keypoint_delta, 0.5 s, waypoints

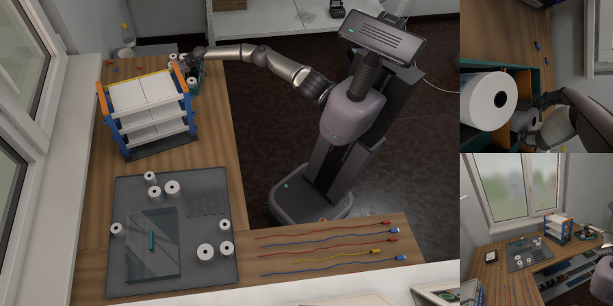R -251 1149 1229, -15 87 48, -95 0 -31, 35, tips 13 15 105, 20 62 105, 6 62 105, -9 36 47. Base. Camera 1207, 0 84 54, 100 0 0

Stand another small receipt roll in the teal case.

R501500503486500495514500504t502518497i499492499m500491497r500500500 B500500500
